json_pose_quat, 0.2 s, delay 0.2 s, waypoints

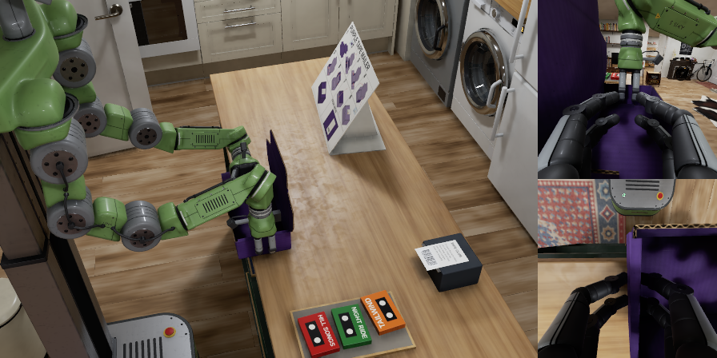R 495 -120 897, 0 3 -100, -3 100 3, 3, tips 18 -4 143, 18 15 142, -18 15 142, -18 -4 143. L 495 42 957, 3 -100 -7, -100 -3 3, 22, tips 19 19 146, 18 -19 147, -18 -19 147, -18 19 147. Base. Camera 366 -1218 2112, 11 75 -66, 98 -19 -5
{"right": {"position": [0.495, -0.120, 0.897], "rotation": [0.001, -0.014, 1.000, 0.017], "gripper": 0.003, "thumb": [0.018, -0.004, 0.143], "index": [0.018, 0.015, 0.142], "middle": [-0.018, 0.015, 0.142], "ring": [-0.018, -0.004, 0.143]}, "left": {"position": [0.495, 0.042, 0.957], "rotation": [0.481, 0.532, -0.502, 0.484], "gripper": 0.022, "thumb": [0.019, 0.019, 0.146], "index": [0.018, -0.019, 0.147], "middle": [-0.018, -0.019, 0.147], "ring": [-0.018, 0.019, 0.147]}, "base": [0.000, 0.000, 0.000]}

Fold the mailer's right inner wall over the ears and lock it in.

{"right": {"position": [0.496, -0.118, 0.887], "rotation": [-0.002, -0.015, 1.000, 0.019], "gripper": 0.000, "thumb": [0.018, -0.003, 0.142], "index": [0.018, 0.016, 0.144], "middle": [-0.018, 0.016, 0.143], "ring": [-0.018, 0.000, 0.141]}, "left": {"position": [0.492, 0.037, 0.952], "rotation": [0.499, 0.520, -0.493, 0.488], "thumb": [0.018, 0.019, 0.147], "middle": [-0.018, -0.022, 0.147]}}
